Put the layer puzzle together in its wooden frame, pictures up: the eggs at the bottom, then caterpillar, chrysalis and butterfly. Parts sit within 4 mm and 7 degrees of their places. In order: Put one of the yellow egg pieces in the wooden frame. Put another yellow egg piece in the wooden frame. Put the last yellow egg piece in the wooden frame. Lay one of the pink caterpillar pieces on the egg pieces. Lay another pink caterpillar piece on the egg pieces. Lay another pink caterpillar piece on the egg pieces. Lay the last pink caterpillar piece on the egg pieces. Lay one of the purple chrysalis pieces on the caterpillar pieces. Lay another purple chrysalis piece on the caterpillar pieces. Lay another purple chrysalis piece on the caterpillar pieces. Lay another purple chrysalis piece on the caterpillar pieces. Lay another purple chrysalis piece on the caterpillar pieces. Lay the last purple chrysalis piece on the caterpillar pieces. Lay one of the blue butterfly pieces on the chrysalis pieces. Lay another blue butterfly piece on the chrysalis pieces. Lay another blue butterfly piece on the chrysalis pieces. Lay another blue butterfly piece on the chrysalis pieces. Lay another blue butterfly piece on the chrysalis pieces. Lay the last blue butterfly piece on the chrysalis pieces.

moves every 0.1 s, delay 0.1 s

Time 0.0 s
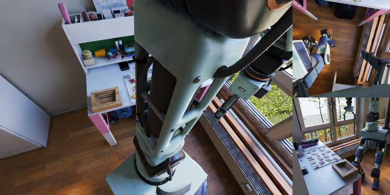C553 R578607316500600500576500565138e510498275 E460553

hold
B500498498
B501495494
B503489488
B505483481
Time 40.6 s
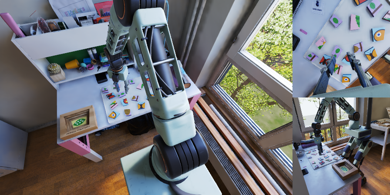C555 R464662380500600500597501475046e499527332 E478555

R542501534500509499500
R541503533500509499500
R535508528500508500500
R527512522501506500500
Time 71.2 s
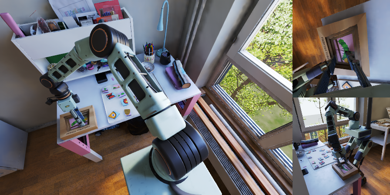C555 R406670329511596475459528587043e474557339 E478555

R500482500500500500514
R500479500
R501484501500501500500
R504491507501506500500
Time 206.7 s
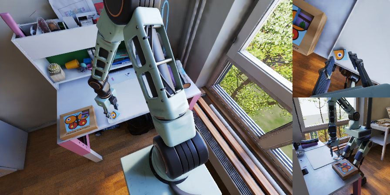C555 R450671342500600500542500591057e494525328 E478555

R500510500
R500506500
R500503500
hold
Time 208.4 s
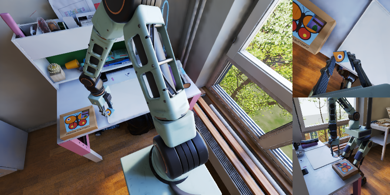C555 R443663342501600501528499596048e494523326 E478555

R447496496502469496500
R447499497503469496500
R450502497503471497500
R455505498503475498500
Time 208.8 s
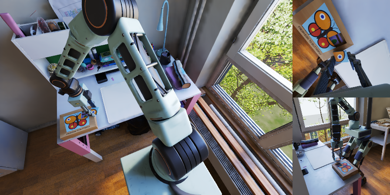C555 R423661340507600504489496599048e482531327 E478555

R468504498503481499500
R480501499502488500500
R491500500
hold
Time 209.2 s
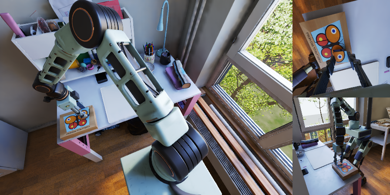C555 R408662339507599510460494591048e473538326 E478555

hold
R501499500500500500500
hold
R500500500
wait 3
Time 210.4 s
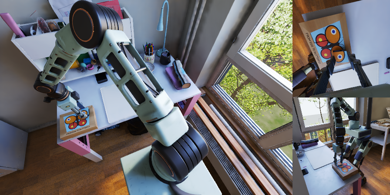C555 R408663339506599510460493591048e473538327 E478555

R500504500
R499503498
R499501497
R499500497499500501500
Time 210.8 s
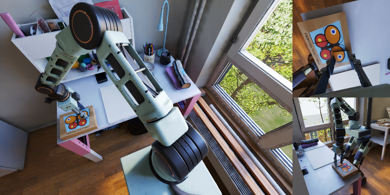C555 R408665339506599510460493591048e472539327 E478555

R500500499498500502500
R500501500496500502500
R500503501495500503500e511506513
R501504502494500504500
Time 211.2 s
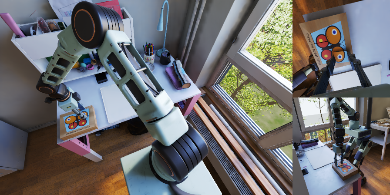C555 R408665339504600508460494591048e473539328 E478555

R502503503494500504500
hold
R500500501499500501510
R500500500500500500505
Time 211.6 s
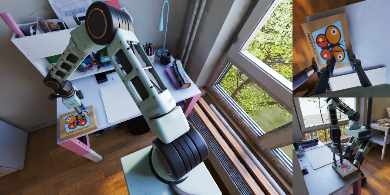C555 R409666340499600500460500592048e478542333 E478555

hold
hold
hold
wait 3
R500492500
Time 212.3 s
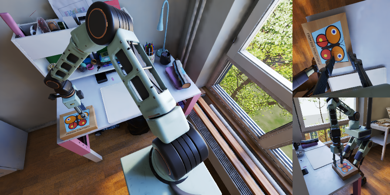C555 R409666340499600500460500592053e478542333 E478555

R501482499
R506470496
R510463493500500500540
R515463490500500500540
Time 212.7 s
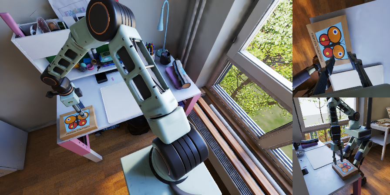C555 R410659339499600500460500592053e481537332 E478555

R519467488500500499540
R520471487500500499540
R518475488
R513483491
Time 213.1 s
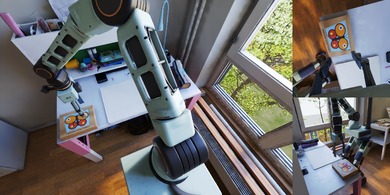C555 R417644334499600500460499592086e490524325 E478555

R508489495
R503495498
R501499499
hold
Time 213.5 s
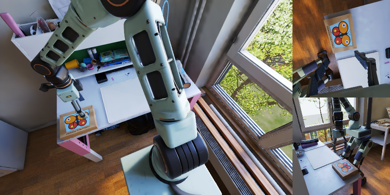C555 R421638332499600500460500592100e495520322 E478555

hold
hold
hold
hold
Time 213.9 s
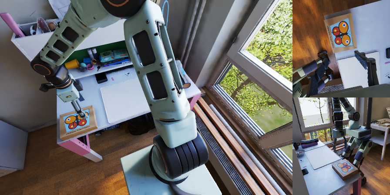C555 R421638331500600500460500592100e494520322 E478555

hold
hold
hold
hold
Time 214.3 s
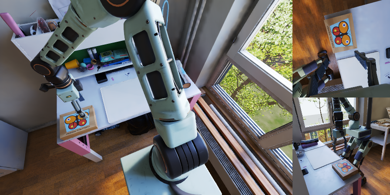C555 R421638331500600500460500592100e494520322 E478555

done
